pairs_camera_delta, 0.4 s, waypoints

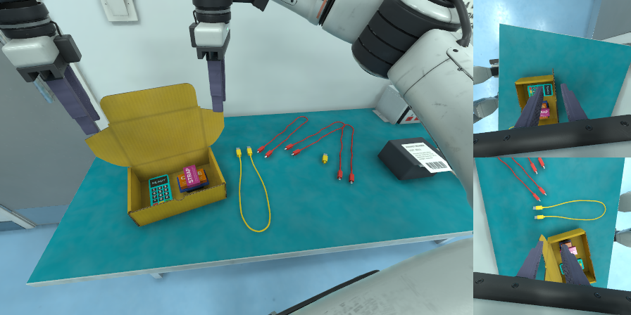R -42 -138 475, 0 70 72, -7 71 -70, 40. L -317 -78 421, 1 70 72, -40 -66 64, 40. Base. Head -20 46. Camera 484, 0 -69 -72

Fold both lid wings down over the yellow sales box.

R: position x=-28 y=-10 z=+16 rotation rx=+0.2 ry=-17.2 rz=-18.1 | L: position x=+1 y=-2 z=+3 rotation rx=+0.1 ry=+1.7 rz=+1.9 | base forward=+0 left=+0 turn_left=+0.0
